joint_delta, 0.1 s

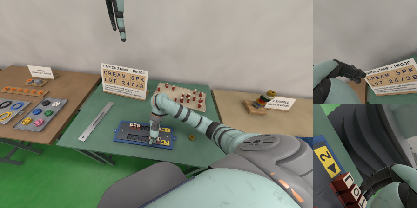R joints 26 32 -31 114 130 -129 -49, 297 -102 42, 9 24 -97, -89 46 3, 25, tips 12 21 104, 20 58 105, 5 59 106. L joints 143 31 -96 77 -101 93 -134, 462 -73 470, 0 0 -100, -100 0 0, 81, tips 13 10 103, 20 -89 104, 5 -89 105. Torso joints 297. Base. Head -23 47. Camera 103 -32 571, 58 -27 -77, -39 -92 3

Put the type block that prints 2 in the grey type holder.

R510509499509512505510501t500500500i500501500 Li500500500m500500500 B500500500
